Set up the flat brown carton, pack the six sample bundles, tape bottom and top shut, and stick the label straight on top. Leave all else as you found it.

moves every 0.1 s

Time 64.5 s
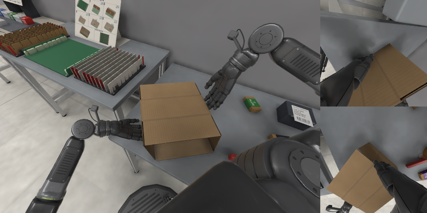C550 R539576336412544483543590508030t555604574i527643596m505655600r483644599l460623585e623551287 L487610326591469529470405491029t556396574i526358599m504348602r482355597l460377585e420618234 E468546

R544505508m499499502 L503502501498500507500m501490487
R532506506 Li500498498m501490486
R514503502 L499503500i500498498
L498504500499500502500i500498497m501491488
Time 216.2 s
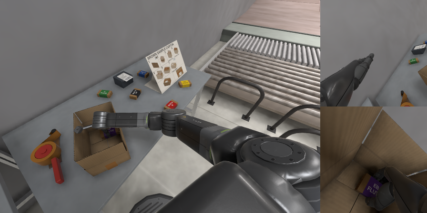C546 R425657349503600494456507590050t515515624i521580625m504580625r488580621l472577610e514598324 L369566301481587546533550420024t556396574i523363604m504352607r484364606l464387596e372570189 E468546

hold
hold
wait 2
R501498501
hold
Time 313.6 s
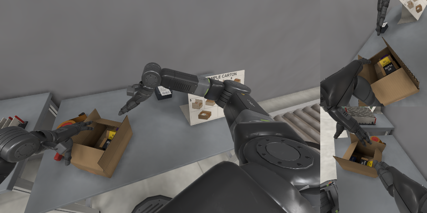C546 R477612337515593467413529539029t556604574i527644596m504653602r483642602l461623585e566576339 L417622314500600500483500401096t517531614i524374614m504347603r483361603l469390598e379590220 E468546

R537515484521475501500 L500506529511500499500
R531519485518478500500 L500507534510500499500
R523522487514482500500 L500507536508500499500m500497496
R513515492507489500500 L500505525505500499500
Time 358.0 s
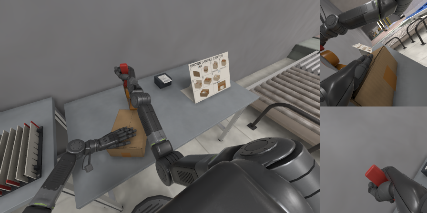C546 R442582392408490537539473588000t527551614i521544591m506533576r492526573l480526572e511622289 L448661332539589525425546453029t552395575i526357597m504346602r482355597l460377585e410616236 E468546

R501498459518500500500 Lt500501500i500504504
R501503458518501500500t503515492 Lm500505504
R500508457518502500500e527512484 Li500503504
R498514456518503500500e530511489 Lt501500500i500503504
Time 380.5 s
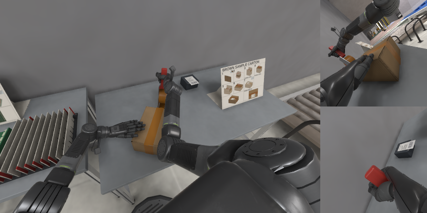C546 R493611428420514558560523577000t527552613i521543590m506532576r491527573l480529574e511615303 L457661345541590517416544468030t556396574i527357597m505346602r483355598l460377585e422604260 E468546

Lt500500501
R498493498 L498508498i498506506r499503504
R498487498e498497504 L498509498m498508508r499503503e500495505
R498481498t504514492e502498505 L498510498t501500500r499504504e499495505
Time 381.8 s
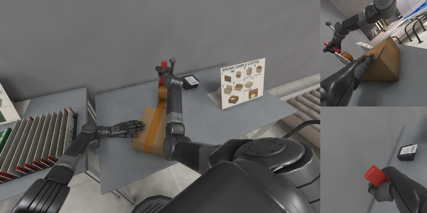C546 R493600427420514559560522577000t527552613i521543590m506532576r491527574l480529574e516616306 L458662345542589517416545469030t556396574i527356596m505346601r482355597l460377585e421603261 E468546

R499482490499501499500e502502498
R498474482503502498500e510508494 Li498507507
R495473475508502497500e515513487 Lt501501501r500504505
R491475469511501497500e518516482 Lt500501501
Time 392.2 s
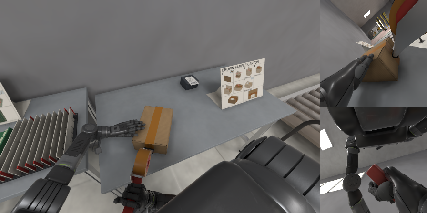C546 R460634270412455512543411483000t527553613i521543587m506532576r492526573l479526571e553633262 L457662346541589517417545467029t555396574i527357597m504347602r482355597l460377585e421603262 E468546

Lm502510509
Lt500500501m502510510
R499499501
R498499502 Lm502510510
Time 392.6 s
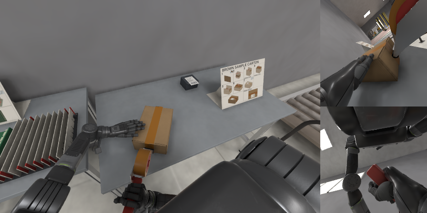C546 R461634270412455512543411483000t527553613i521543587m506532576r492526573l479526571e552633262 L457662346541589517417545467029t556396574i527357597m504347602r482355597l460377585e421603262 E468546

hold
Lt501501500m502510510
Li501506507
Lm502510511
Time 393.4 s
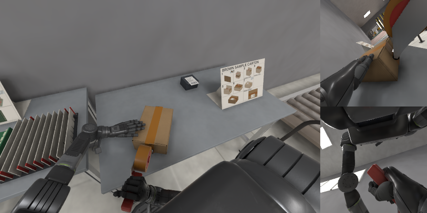C546 R461626275409461511539408491000t527553613i521543587m506533577r492526573l480525570e560632263 L457662346541589517417545467030t556396575i526356597m504346602r482355597l460377585e422603262 E468546

R506465531487499500500 Lt501501500m503508508
R505466531487500501500
R505467534487500501500 Lt501500500m503509509r500502503
R506470538486499501500
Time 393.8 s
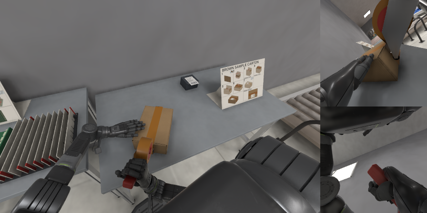C546 R463612288410462519541410513000t527553613i521543587m506533577r492526573l480525570e566630261 L457662346541589517417545467030t556396574i527356597m504346602r482355597l460377585e422603262 E468546

R507473542485498501500 Lr499502502
R507474544485498501500e509498507 Lr500503503
R506479536489499500500e507498507 Lm503510509
R503490521496499499500e505499507 Li502507507
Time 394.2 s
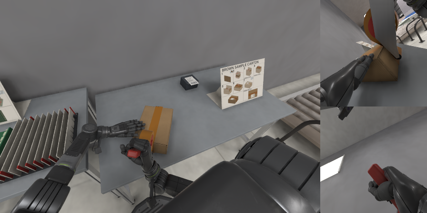C546 R466602303410465526543417535000t528553613i521543587m506532577r492526573l480525571e569629261 L457662346541589517417545467030t556396574i527356597m504346602r482355597l460377585e421603262 E468546

Re502500507 Lr500503504
R500501504 Lm503510510r500504504
Lm503511511r500503503
R499502499506500498500t501513493
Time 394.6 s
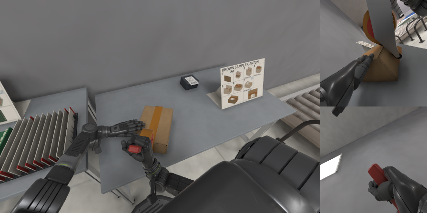C546 R466600306410466527543418539000t528553613i521543587m506532577r492526574l480525571e570629261 L457661346541589517417545466029t556396574i527357597m504347602r482355597l460377585e421603262 E468546

R497503490509500498500t500513493 Lt499500500m503510510r500504503
R495504483511500497500
R493504479511500497500
R493503477511500497500t502513493 Lr499503503
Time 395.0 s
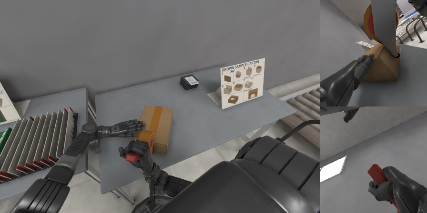C546 R465602299409465525541414530000t527553613i521543587m506532577r492526574l480525571e569629260 L457661346541589517417545467029t555396574i527357597m505347602r483356597l460377585e421603262 E468546

R493502476510500497500 Lt499500501i501506507r499502503
R494497478509500498500 L498505496
R495487480509500498500 L498493497t498500501
R495475482508500497500 L499482497t500499500i501505505r500504504
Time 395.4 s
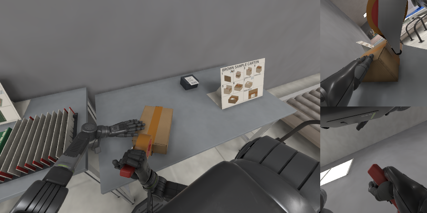C546 R463601289409464521540410519000t527553613i521543587m506532577r492526574l480525571e569629259 L457660345540590516416543466027t554396575i527359600m505349605r482357599l460377585e420603260 E468546

R496467483507500497500 L499475497t501500499i500506506m502508508r500500501
R498470487506499498500 L500476498i499497497m500501501r500498498
R499483493e502499504 L500486500t501500500i499495494m498493493
Re501500504 L500496500t498499500i499495494m498491492
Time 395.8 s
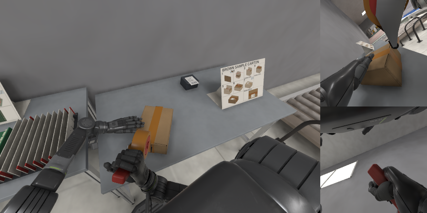C546 R462590284408465518538408513000t527553613i521543587m506532577r492526574l480525571e571629259 L457652345538591515415541466024t556396574i527360601m506354610r482356599l460377585e415603258 E468546

Li500497496m498492492
Lt501500500i500498498
Lt504502500i500499499l500499499
Lt522518507i498503503m500501499r501500500
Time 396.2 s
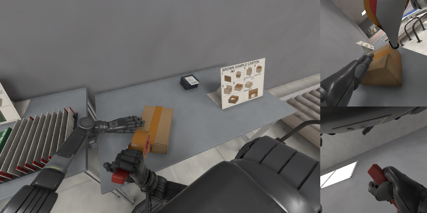C546 R462590284408465518538408514000t527553613i521543587m506532577r492526574l480525571e571629259 L457652345538591515415541466029t557396574i527357597m505349605r482356598l460377585e415603257 E468546

Lt529549523i496508507m500506502r502503502l502499499
Lt513582537i495510508m500515502r504507504l505499500
Lt472602535i496510507m499517502r504511506l507499499
Lt433593515m499513499r504507503l507499499
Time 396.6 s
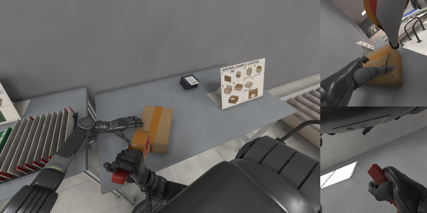C546 R462590284408465518538409514000t527553613i521543587m506532577r492526574l480525571e571629259 L457652345538591515415541467092t576472611i522367605m504364610r485363602l465376584e415603258 E468546

Lt442560499r502504501
Lt464532488m500502499r501503500
Lt488513491
Lt497506494
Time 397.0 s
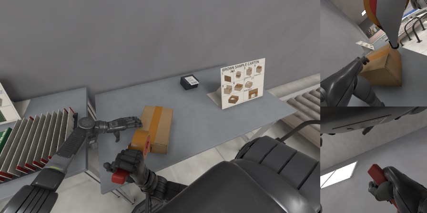C546 R462590284408465518538409514000t527553613i521543587m506532577r492526574l480525571e571629259 L457652345538591515415541467096t517535610i521370607m504370608r488369604l469375583e415603258 E468546

Lt497502497
Re502499510 Lt499501499
Re504499526 Lt499500499
Re505497539
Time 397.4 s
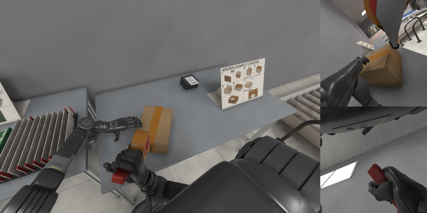C546 R462590284408464518538409514000t527553613i521543587m506532577r492526574l480525571e571629263 L457652345538591515415541466096t515537607i521370607m504370608r488369604l469375583e415603258 E468546

Re503496545
R500498500e501494545
Re498492556
Re495489552
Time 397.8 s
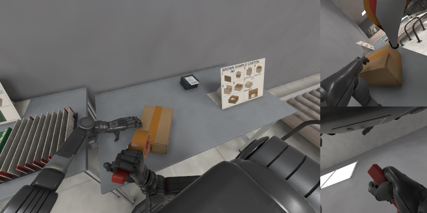C546 R462590284408464518538409514000t527553613i521543587m506532577r492526574l480525571e572627279 L457652344538591515415541466096t515536606i521370607m504370608r488369604l469375583e415603257 E468546

Re490487554
Re490486557
Re490487557
Re490487557
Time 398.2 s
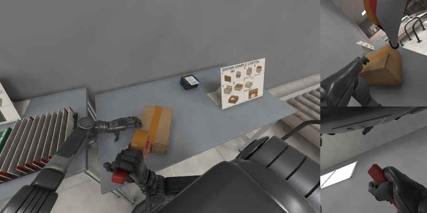C546 R462590284408465518538409514000t527553613i521543587m506532577r492526574l480525571e572627278 L457652345538591515415541466096t515536606i521370607m504370608r488369604l469375583e415603257 E468546

Re490487557
Re490487557
Re490487557
Re490487557
Re490487557
Re490487557
Re490487557
Re490487557
Re490487557
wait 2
R486507500502501485500 L496482500499499502500
R472516502503501471500 L494467500498497504500
R467524507504500465500 L493463500498496505500
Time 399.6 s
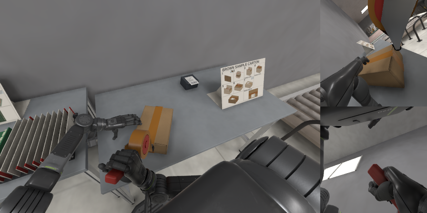C546 R456594284403482518520403512000t527553613i521543587m506532577r492526574l480525571e574627277 L456645345535593514415538464096t515536606i521370607m504370608r488369604l469375583e411601256 E468546

R468530512504498464500 L495470499497496505500
R472535515505496464500 L495471500497496505500
R477536515506494464500 L495471501497496505500
R483535514506492465500 L495471501497496505500
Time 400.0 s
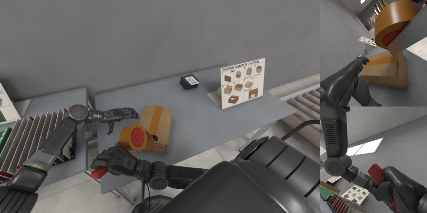C546 R443610290405530513471405507000t527553613i521543587m506532577r492526574l480525571e573627279 L453633345527596512414529458096t515536606i521370607m504370608r488369604l469375583e405596256 E468546

R489534514506489466500 L495471500496496506500e487480505
R495532514506486467500 L495469500497496506500
R501528514506484468500 L496469501497496506500
R507521513506480470500 L495468501497495506500
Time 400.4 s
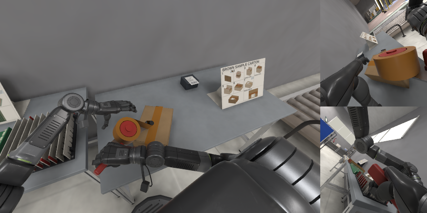C546 R441626295427568500432427491000t527553613i521543587m506532577r492526574l480525571e569623295 L451620345518598509415520451096t515536606i521370607m504370608r488369604l469375583e400588258 E468546

R513515514505477472500 L495468500496495506500
R518507515504475475500e490451567 L495468500496495506500
R522500516503473478500e488458549 L496468499497496506500
R525491517502470482500 L495467499497496506500
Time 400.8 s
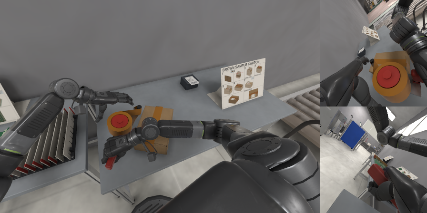C546 R450632300459589483420455461000t527553613i521543587m506532577r492526574l480525571e565605322 L449608345508600504417509444096t515536606i521370607m504370608r488369604l469375583e398579261 E468546

R526486520501469486500 L494466499497496506500
R517488527500473490500 L494460500497496505500
R506495531500479493500t502513493 L493459499498497504500
R500498522501488497500 L495472499
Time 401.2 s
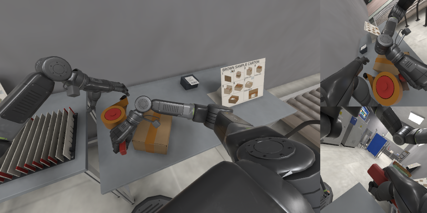C546 R458629311482594470434466433000t527553613i521543587m506532577r492526574l480525571e555597331 L446592345500600500420501440096t515536606i521370607m504370608r488369604l469375583e397568264 E468546

hold
L500498498
hold
hold
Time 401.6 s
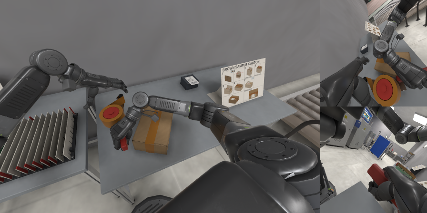C546 R458629313484594470436467430000t527553614i521543587m506532577r492526574l480525571e553596331 L445589345500600500420500439096t515536606i521370607m504370608r488369604l469375583e397566265 E468546

hold
R499497499502500502500
R499497498
hold
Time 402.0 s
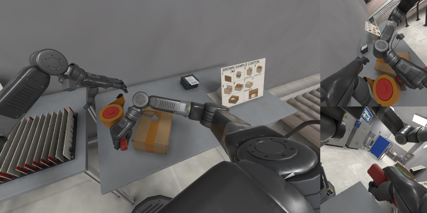C546 R458629313483594470437466430000t527553614i521543587m506532577r492526574l480525571e554596331 L445590345500600500420500439096t515536606i521370607m504370608r488369604l469375583e398566265 E468546

hold
hold
L496515498500498499500t500497503i500504503m500503503r500503503l501502503
L493531497500496497500t500495505i500506505m500505504r500505505l502504505e494518490
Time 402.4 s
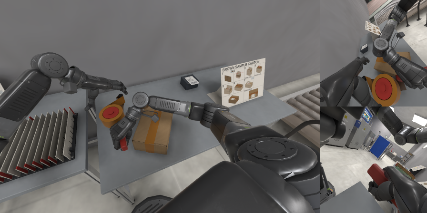C546 R458629313483594470437466430000t527553614i521543587m506532577r492526574l480525571e553596331 L444594345501600500421501438096t515535607i521372608m504371610r488371605l469376584e397568264 E468546

L494538497500496497500i500506505m500505505e495521489
L496534498t500497503i500505504m500505504r500505504l501504505
L499531498t500498502
L500528498500499500500t500498502
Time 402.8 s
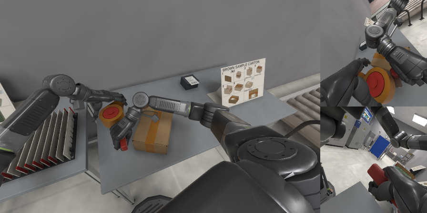C546 R458629313483594470437466430000t527553614i521543587m506532577r492526574l480525571e554596331 L443607345503600500423503436096t515531611i521377613m504376614r488376610l471380590e396576260 E468546

L501517498t500499501i500501501m500502501r500501501
Lt500493504i500505503m500504502
Lt500499500i500501500m500501500
Li500499499m500499499
